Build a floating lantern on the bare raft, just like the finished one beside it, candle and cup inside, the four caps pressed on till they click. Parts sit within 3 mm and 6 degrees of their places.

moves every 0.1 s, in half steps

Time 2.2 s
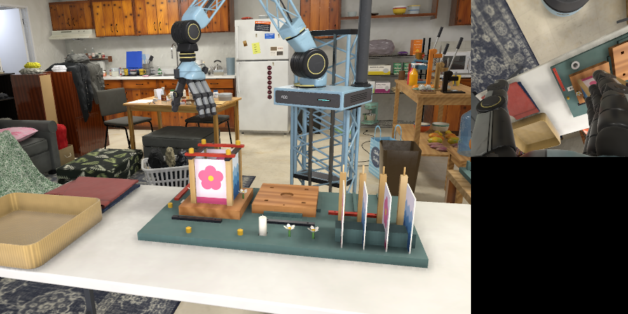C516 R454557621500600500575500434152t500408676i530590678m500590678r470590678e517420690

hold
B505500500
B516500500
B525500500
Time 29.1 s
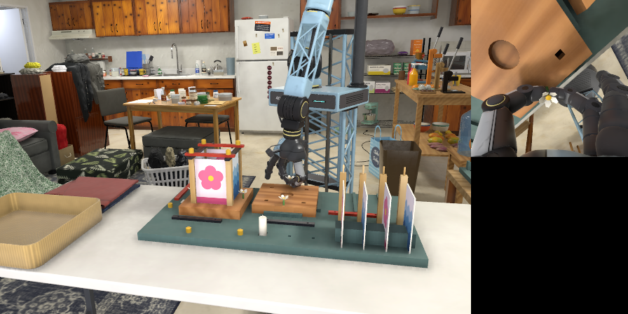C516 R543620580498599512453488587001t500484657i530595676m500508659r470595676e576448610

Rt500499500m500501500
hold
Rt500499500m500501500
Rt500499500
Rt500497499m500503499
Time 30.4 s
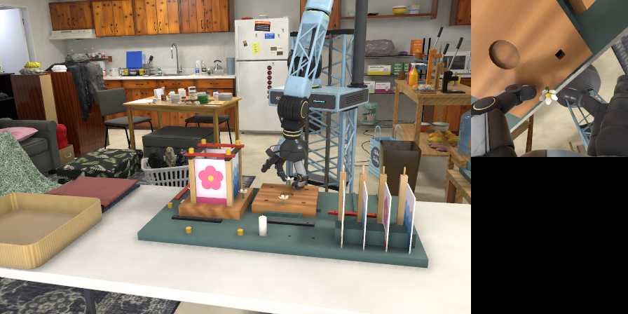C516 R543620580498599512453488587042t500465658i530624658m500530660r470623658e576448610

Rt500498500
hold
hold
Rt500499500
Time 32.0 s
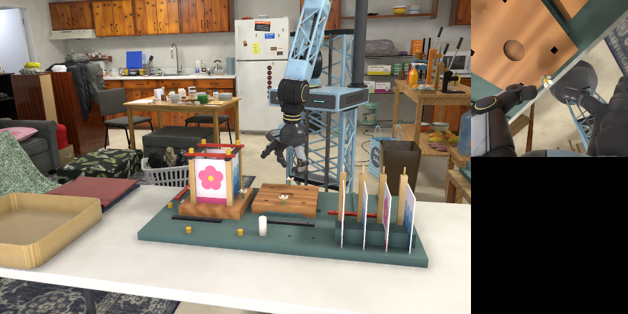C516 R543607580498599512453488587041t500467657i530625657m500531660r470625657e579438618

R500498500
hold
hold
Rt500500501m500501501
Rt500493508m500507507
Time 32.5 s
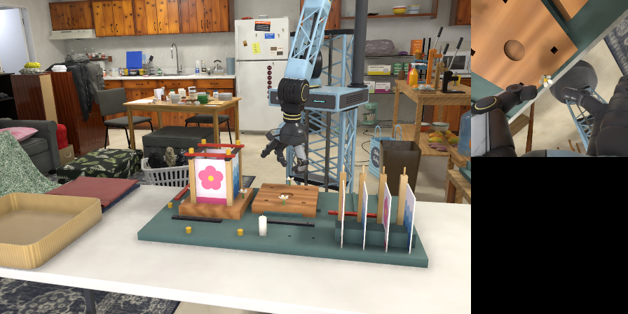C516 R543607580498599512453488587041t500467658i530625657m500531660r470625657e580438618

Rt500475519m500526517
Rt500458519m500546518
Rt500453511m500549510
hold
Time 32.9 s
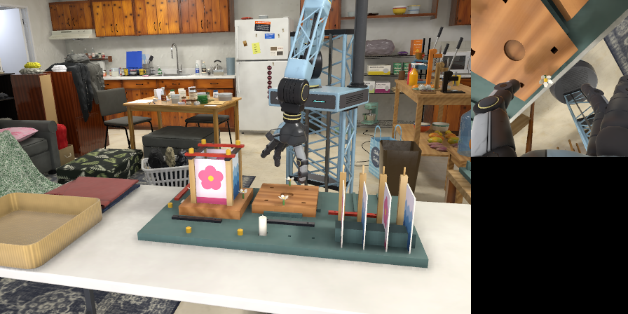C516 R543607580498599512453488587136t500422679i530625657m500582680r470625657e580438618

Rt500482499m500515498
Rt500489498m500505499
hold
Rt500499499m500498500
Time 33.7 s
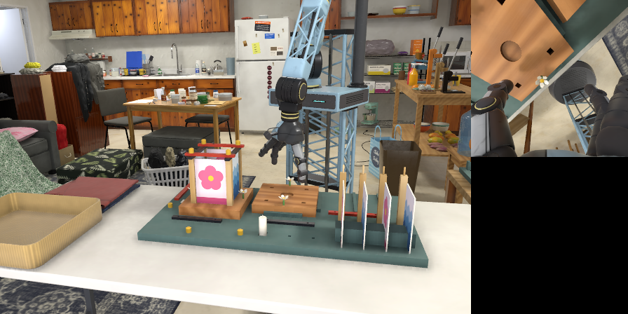C516 R540606582497599512452488587138t500418676i530625657m500579678r470625657e578437619

R464494529497496500500t500509500m500490500
R455492533497496500500t500507500m500489500
R450492533497496500500t500506499m500489499
R449492532499496498500t500506500m500489500
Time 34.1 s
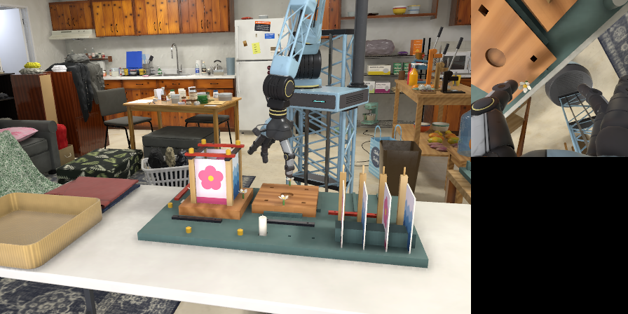C516 R530604589498600509449491585116t500427676i530625657m500566678r470625657e570434623

R448492527499494498500t500507500m500489500
R448494527497494500500t500508500m500489500
R447494526497496500500t500509500m500489500e450488519
R446492521497496500500t500509500m500489500
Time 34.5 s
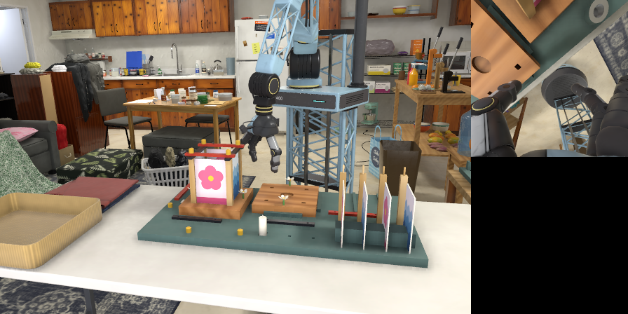C516 R519603594498600508445493583095t500435676i530625657m500553678r470625657e560432626

R446492517497496500500t500509499m500488500
R446494514497496500500t500509500m500489500
R445494513497494500500t500509500m500495500
R442496512497494500500t500509500m500497500
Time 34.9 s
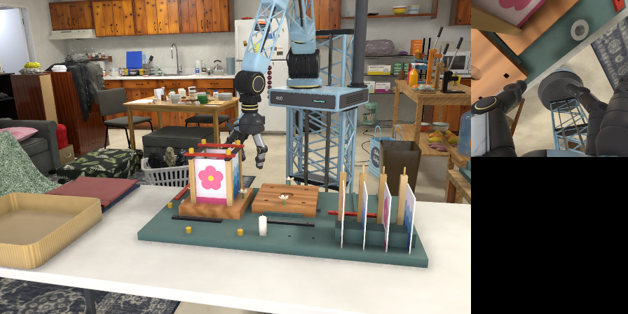C516 R507601598498600505442495581074t500445676i530625657m500542678r470625657e551431630

R443496509496496498500t500509500
R443498507496496498500t500510500
R441498503497496500500t500501500m500497500
R443500499497496500500t500503500i500498502m500492499r500498501
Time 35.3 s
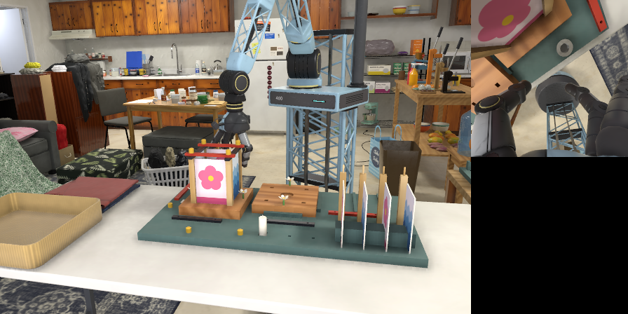C516 R494601599499600503439497579065t500452676i530625657m500540678r470624657e541431633

R443502497497494500500t500502500i500500499m500499500r500500499
R440504496497494500500t500505500m500502500r500501499
R443508497497496500500i500502498
R450510492497496500500i500503497m500502500
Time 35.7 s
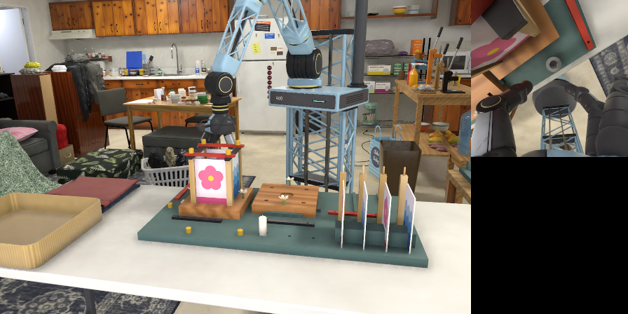C516 R482602598500600501436499577061t500456676i530621660m500540678r470625657e532434633

R460512492i500503497
R471516494499498498500i500505496
R483520497i500503497
R492520499
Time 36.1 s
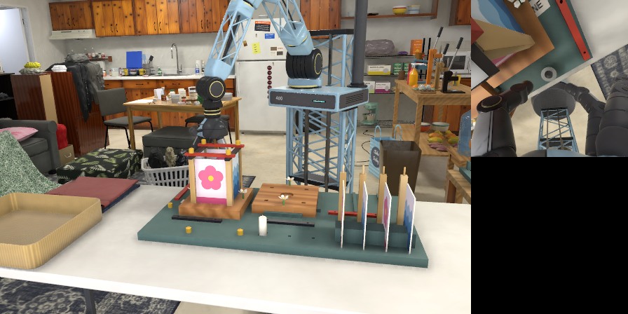C516 R476606597501600501435500576061t500456676i530621660m500540678r470625657e526439632

R497516500498500501500i500504496
R500512500
Ri500505496
Ri500505496
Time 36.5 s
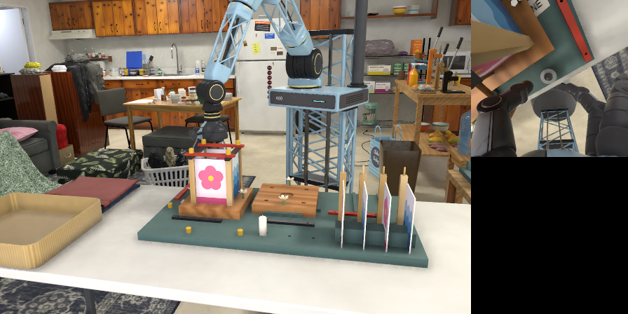C516 R476608597501600500435500576061t500456676i530622659m500540678r470625657e524440632

R500500500
Ri500501499
R500502500i500501499
R502510499
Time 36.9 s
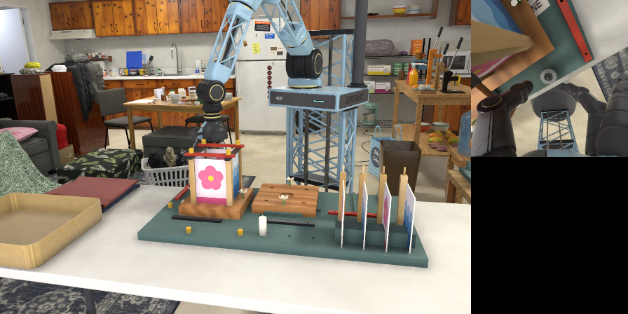C516 R476609597500600500435500576061t500456676i530623658m500540678r470625657e524440632

R502522499
R499538498
R499550498t500502500m500498500
R500546500
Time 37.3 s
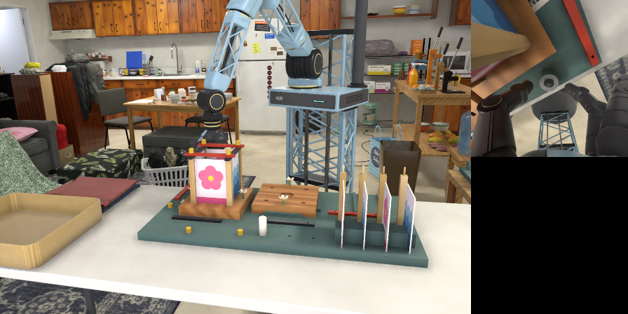C516 R476618596501600500435500576059t500457676i530623658m500540678r470625657e521446628

R501534502498500501500t500506499i500499500m500492499r500497503
R501518502t500503500i500502498m500498500r500499500
R501510502t500505499i500501499m500494499r500499501
R500504500t500500501m500502501r500501499
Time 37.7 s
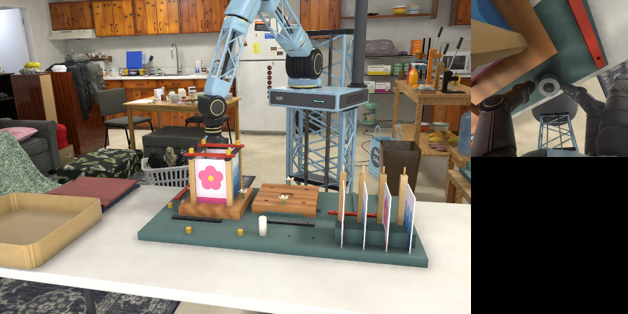C516 R476622596500600500435500576050t500461676i530621660m500534677r470621660e518449627

Rt500499500i500505496r500504496
Rt500501500i500504496m500500501r500503497
Rt500506500i500503497m500495500
Rt500505500
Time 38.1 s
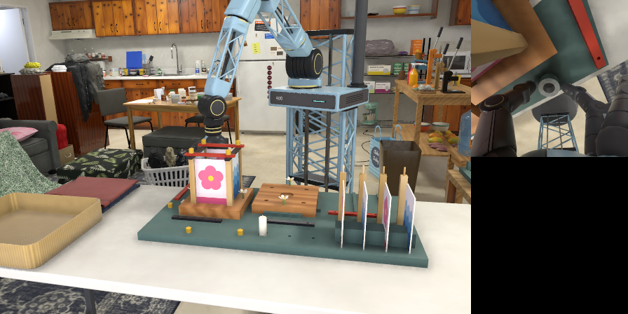C516 R476621596500600500435500576047t500463676i530624657m500534678r470622660e518449627

Rt500505500m500494500
Rt500505500m500495500
Rt500505500m500495500
Rt500501500m500499500
Rt500504499i500498502m500492498r500502498
Rt500508497i500493506m500485495r500498502
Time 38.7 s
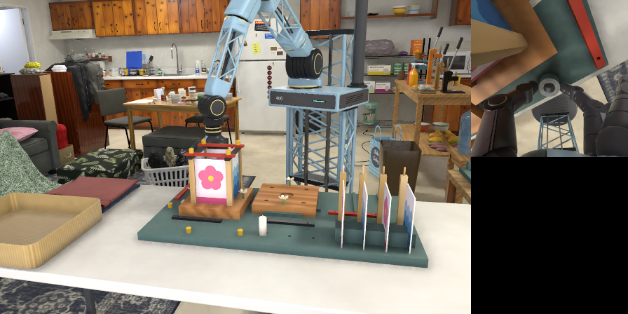C516 R476621596500600500435500576039t500467676i530624657m500530679r470621660e518449627

Rt500512496m500481493r500494505
Ri500492506m500482494r500492506
R500494500t500512497i500492506r500492506
R500486500i500492506m500482495r500493505
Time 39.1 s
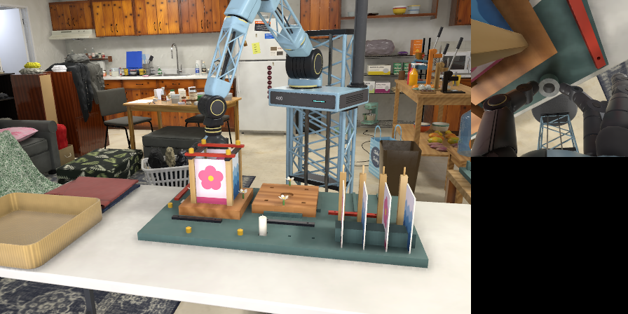C516 R476621596500600500435500576036t500468676i530615665m500528678r470613666e518449627

R500478500i500492505r500493505
R500474500i500492505r500494504
R500478500i500492505
R500486500i500492505r500499501
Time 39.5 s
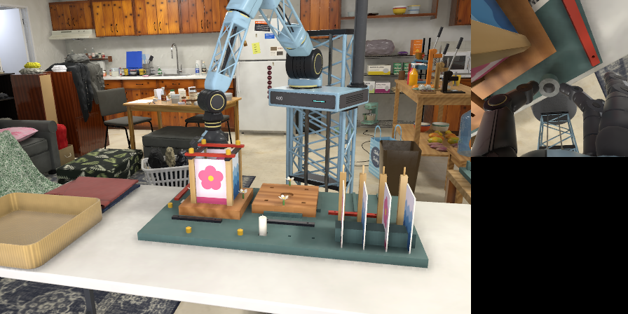C516 R476616596500600499435500576036t500468676i530605671m500528678r470606671e521445629

R500494500i500493504r500499501
hold
Rr500501499
hold
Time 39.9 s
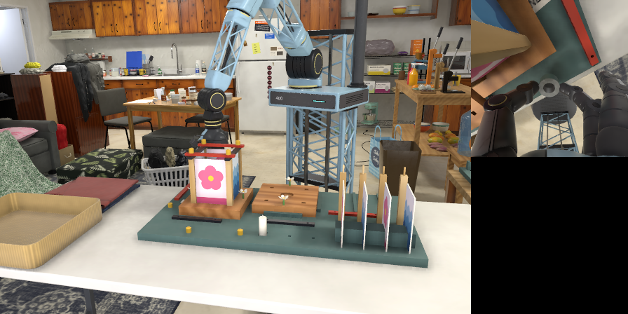C516 R476615596500600500435500576036t500468676i530599675m500528678r470605672e521445629

R500498500i500498501
R500486500
R500470500
R503452498500498500500
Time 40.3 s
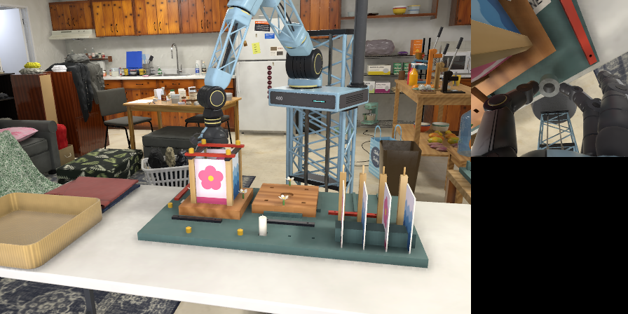C516 R476612596500600500435500576036t500468676i530597676m500528678r470603674e523443630

R511440495500496500500
R524430485500488500500
R538424478502482499500
R552420470503476500500
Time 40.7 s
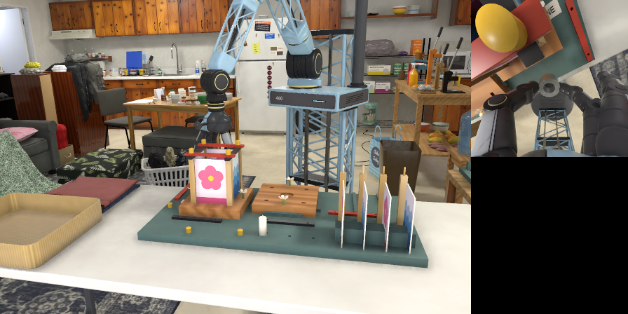C516 R481597593500600499429500570036t500468676i530597676m500528678r470603674e532433635

R562420463503470500500
R568420458500466500500
R570424457500466500500e546460536
R570432457502466499500
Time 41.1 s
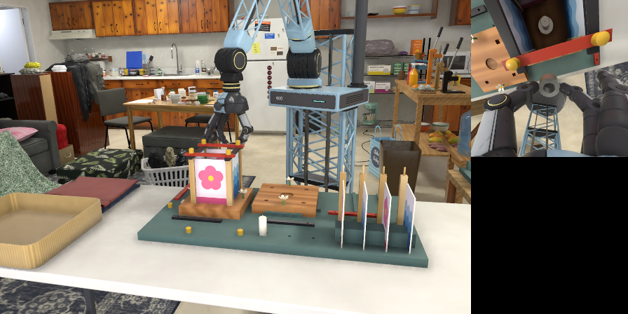C516 R495580584499600500414499551036t500468676i530597676m500528678r470603674e545423642

R569438455502466499500
R570448454500466497500
R571458459500466497500
R570472457502466499500
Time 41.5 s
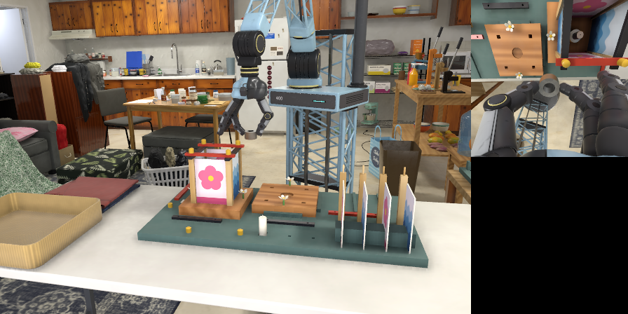C516 R511568575500600500404500527036t500468676i530597676m500528678r470603674e552418646

R570484457500466500500
R572500456500466500500
R568512458499466498500
R565532460499468498500
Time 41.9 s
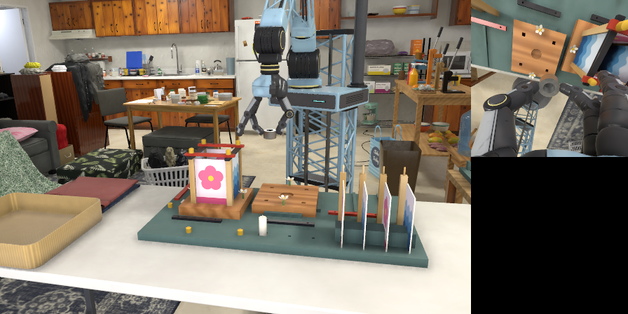C516 R526568565499600500400499501036t500468676i530597676m500528678r470603674e557419644

R559548465500472500500
R546566472500478500500
R533580481499484498500
R517592490499492498500
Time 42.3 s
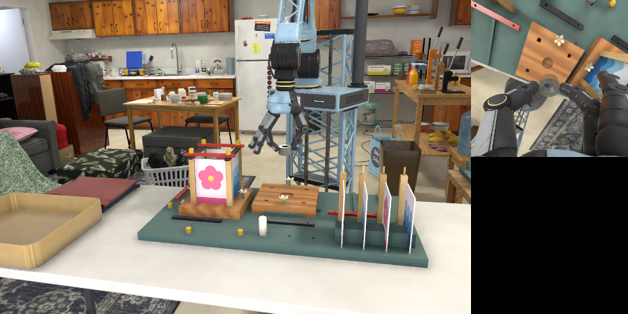C516 R537581558499600501401500483036t500468676i530597676m500528678r470603674e557427633

R508598497
R504598499
R500592500
R498578501498500501500
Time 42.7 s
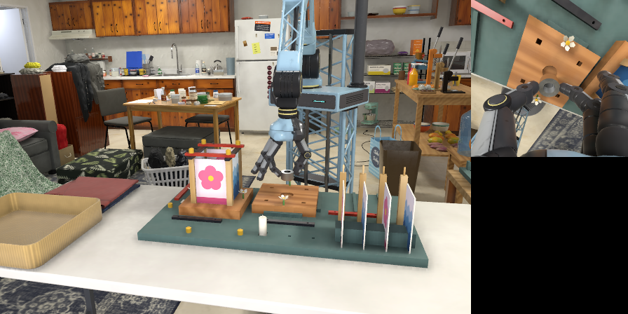C516 R538603558500600501402500482036t500468676i530597676m500528678r470603674e555438621

R498562501
R500540503
R498522501
R498508501
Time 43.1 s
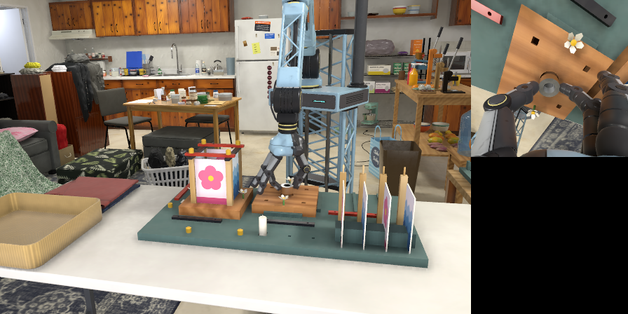C516 R538613558499600500402500482036t500468676i530597676m500528678r470603674e554444615

hold
hold
hold
R502502499
R500504497499500498500
